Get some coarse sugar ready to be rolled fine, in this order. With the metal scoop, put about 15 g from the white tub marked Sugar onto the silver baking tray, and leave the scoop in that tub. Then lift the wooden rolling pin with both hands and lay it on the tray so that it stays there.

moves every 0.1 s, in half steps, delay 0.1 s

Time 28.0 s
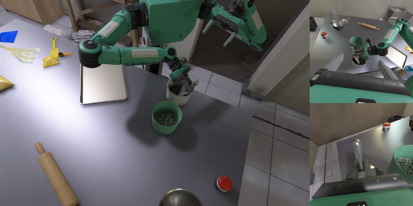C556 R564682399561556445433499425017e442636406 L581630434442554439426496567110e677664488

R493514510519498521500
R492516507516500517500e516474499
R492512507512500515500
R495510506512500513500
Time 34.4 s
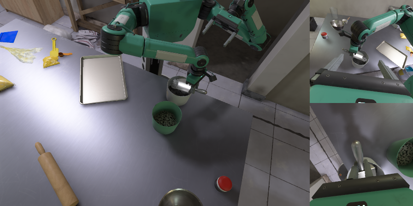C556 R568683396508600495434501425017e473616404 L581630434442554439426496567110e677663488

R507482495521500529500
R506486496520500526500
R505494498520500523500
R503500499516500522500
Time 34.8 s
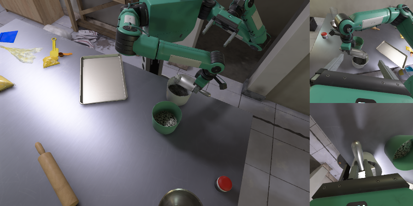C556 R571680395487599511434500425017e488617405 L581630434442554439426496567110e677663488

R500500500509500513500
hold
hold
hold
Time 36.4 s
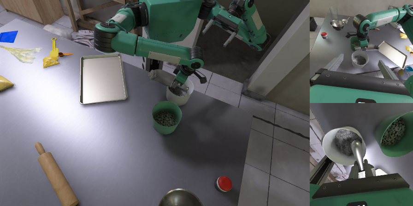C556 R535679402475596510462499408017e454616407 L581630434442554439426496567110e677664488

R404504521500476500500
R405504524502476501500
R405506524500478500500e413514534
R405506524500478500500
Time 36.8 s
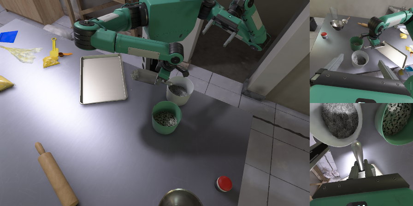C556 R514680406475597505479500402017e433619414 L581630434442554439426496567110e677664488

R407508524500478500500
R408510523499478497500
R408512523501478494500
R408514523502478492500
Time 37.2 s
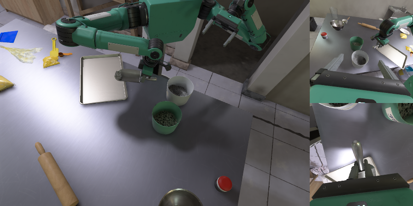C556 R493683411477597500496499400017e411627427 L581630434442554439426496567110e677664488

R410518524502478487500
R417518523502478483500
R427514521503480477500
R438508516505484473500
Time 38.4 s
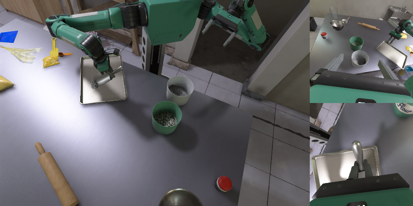C556 R458682416539592510521502402017e379658479 L581630434442554439426496567110e677664488

R467482494508500466500
R465484494508500466500
R464486495508500466500e500524522
R462488494508500466500
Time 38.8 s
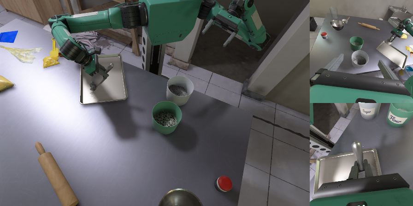C556 R451679414561577516522503402017e378663486 L581630434442554439426496567110e677664488

R462488492508502466500
R462486492508500466500
R459486493508500466500
R459488493508500466500
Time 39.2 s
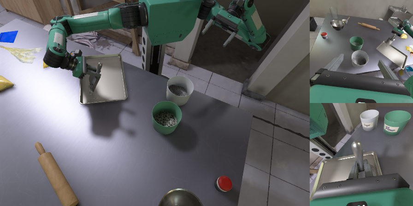C556 R442676411580557521523504403017e379666489 L581630434442554439426496567110e677664488

R459490493508500466500e503510495
R457490492508500466500
R459492493508500466500
R459494493508500466500
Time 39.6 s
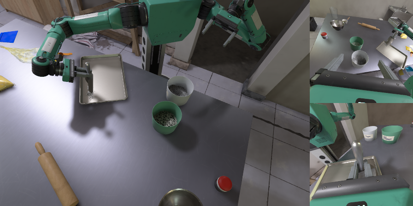C556 R432674409592532524524504403017e379667488 L581630434442554439426496567110e677664488

R463496493507500468500
R467498494507500472500
R475500496505500480500
R485500499503500486500
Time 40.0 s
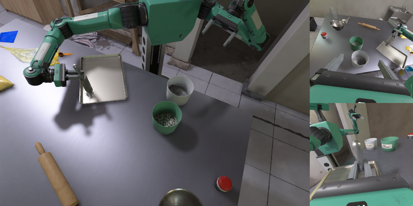C556 R424674407596509525524505403017e379666486 L581630434442554439426496567110e677664488

R493498501502500492500
hold
hold
hold
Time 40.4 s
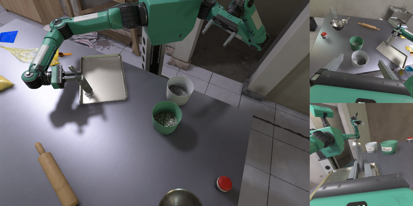C556 R422675406597503525525505403017e379666485 L581630434442554439426496567110e677664488

hold
hold
R504496504
R506496505
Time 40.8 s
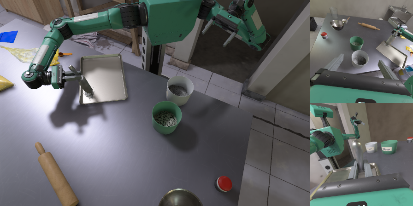C556 R422675406597504525525505403017e379666485 L581630434442554439426496567110e677664488

hold
hold
hold
hold
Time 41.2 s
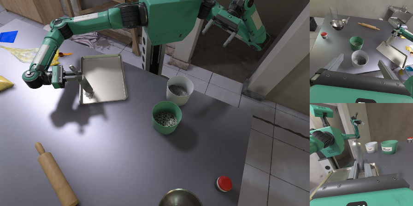C556 R422674407597504525525505403017e379666486 L581630434442554439426496567110e677664488

R511492505497500505500
R521484508495500515500
R532478512494500524500
R542476515493500532500
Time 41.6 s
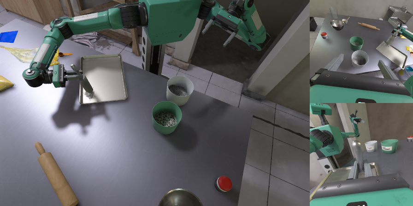C556 R425673407596512525524504403017e379666487 L581630434442554439426496567110e677664488

R546476515492500534500
R545478514492500534500
R545482514492500534500
R547486513489502535500
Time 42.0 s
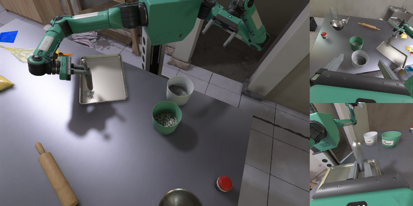C556 R435668410589538523523505403017e378665489 L581630434442554439426496567110e677664488

R560484510490506533500e500494491
R575480507494510530500e501490480
R589476498497516523500e502482470
R598474489499520515500e501482467
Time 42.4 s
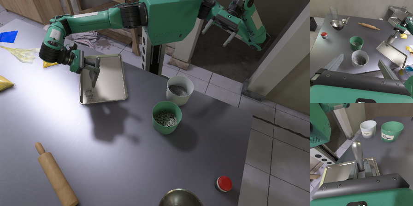C556 R450665411578560515516504401017e378662485 L581630434442554439426496567110e677664488

R601472486499524511500
R602472485498526508500
R601474486499526506500
R601476486499524506500
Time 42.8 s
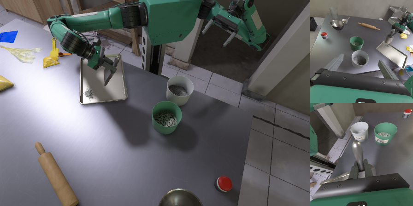C556 R472660408574567501498504400017e380656476 L581630434442554439426496567110e677664488

R604478485500524504500
R606480486502526505500
R604482485500526504500
R604482485501526503500
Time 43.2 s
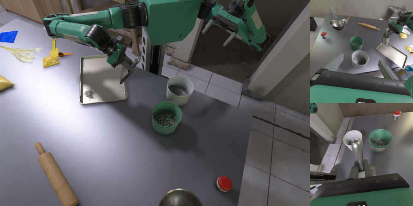C556 R495656404569571487479503402017e385645459 L581630434442554439426496567110e677664488

R604484485501526503500e550438411
R606486486501524503500e561428410
R604486485501524503500
R604488485503526504500
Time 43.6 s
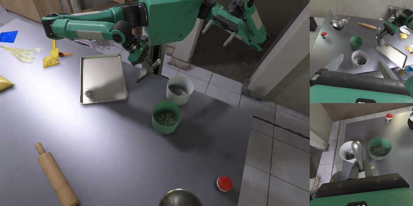C556 R517653401564573475461503408017e398631440 L581630434442554439426496567110e677664488

R605490484503526504500
R605490484501526503500
R602494485501526503500e612428434
R602496485501526503500e619430442
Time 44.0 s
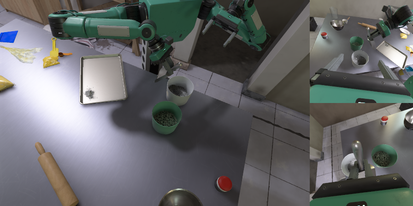C556 R540651398557574465444503417017e420615424 L581630434442554439426496567110e677664488

R604496485501526503500e627440448
R598502487501526503500e627454457
R575528493502522501500e602478467
R543556499502514501500e565504473
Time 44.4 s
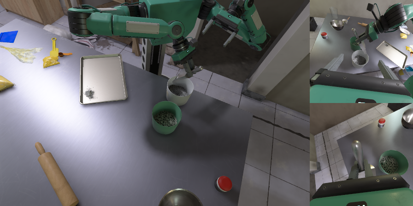C556 R562652395548576456429503429017e445605415 L581630434442554439426496567110e677664488

R512574504e534522477
R493582510500502500500e512532481
R488580510502502501500
R489574508506500505500
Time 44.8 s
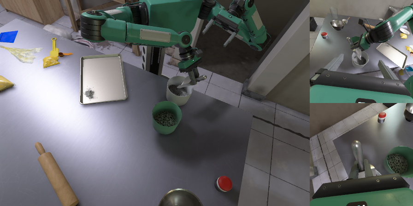C556 R565669396545576454426503433017e450611410 L581630434442554439426496567110e677664488

R494560508509500509500
R495548506511500510500e518512491
R496540504511500510500
R497532505509500509529
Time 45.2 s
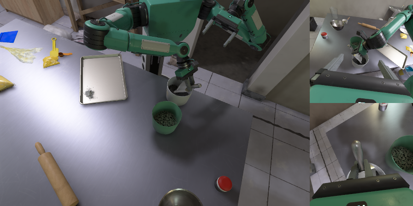C556 R564682397540582459426503433017e453615408 L581630434442554439426496567110e677664488

R498520504
hold
hold
hold
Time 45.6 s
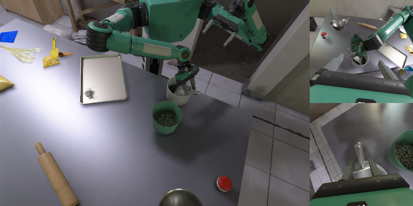C556 R564686397538584462426503433046e454616407 L581630434442554439426496567110e677664488

hold
hold
hold
R497498501
hold
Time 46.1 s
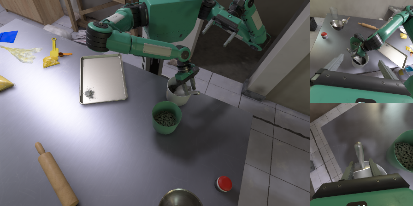C556 R564686397538584462426503433046e454616407 L581630434442554439426496567110e677664488

R496498503
hold
hold
hold
